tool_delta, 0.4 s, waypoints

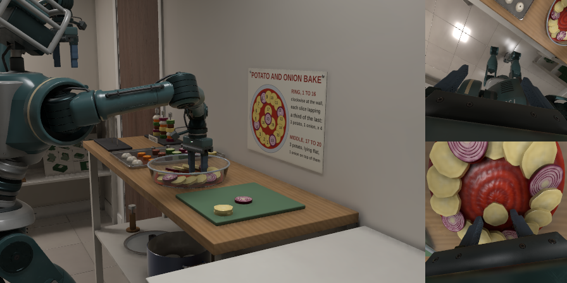R -52 397 1506, 0 100 -1, -63 1 77, 57. L -503 31 1565, 0 100 0, 71 0 -70, 110. Base. Camera 420, 0 19 98, 100 0 0

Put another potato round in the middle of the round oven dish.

R516468451500500499509 L500500500 B500500500
